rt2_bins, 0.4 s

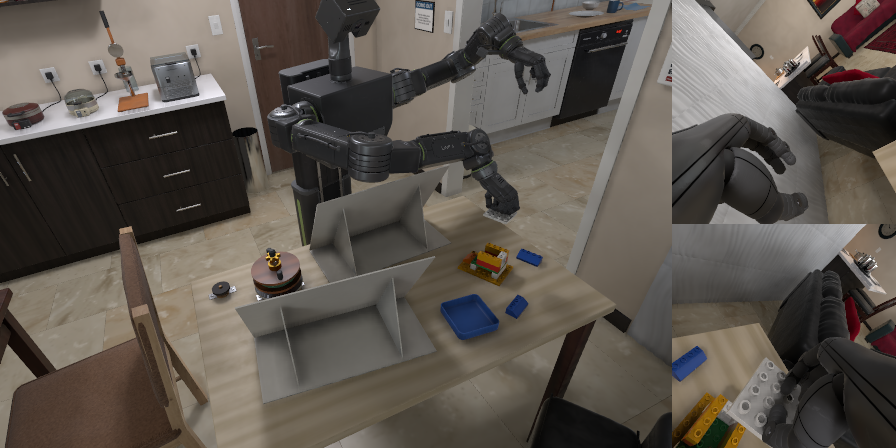R 535 126 203, -1 1 -100, 99 16 0, 6, tips 15 26 91, 16 50 92, 5 37 55, -8 35 49, -18 34 44. L 430 370 450, 34 0 -94, -94 0 -34, 26, tips 12 -20 105, 20 -59 105, 5 -58 105, -9 -34 56, -18 -32 50. Base. Camera 988 -716 817, -67 47 -57, 61 78 -8

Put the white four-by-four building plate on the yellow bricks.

0 129 127 104 128 128 128 255 128 128 128 128 128 128 128 128 128 128 128 128 128 128 128 128 128 128 128 128 128 170 128 128 128 128 128 128 128 128 128 128 128 128 128 128 128 128 128 128
